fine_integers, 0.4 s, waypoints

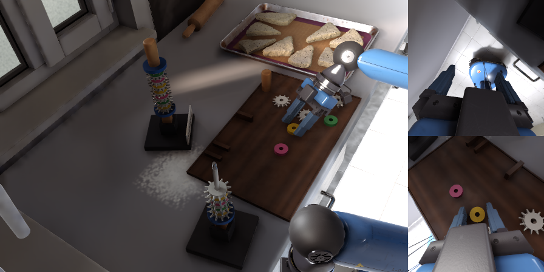R 499 -230 29, 56 36 -74, 54 -84 0, 48. L 488 257 82, 0 0 -100, 0 -100 0, 94. Base. Camera 550 561 818, 17 -67 -72, -98 -14 -10
49899,-22979,2946,-26480,-7698,-10114,4766,48788,25671,8179,-31415,0,7,9400,0,0,0

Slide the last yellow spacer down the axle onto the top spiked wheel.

49941,-22973,2944,-26484,-7705,-10124,766,48791,25669,8176,-31416,0,3,9400,2,-2,-2
